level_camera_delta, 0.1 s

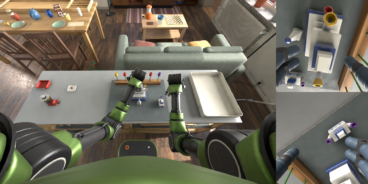R 258 743 440, 0 100 0, -49 0 -87, 76, tips 0 -47 146, 12 46 146, -12 46 147. L -1 743 486, 0 100 1, -9 -1 100, 73, tips 0 46 145, 12 -44 147, -12 -45 147. Base. Head 0 60. Camera 1734, 0 87 49, 100 0 0

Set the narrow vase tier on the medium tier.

R500500500500500500501t500500500i500500500m500500500 L502463484505475497504t500502500i500498500m500498500 B500500500
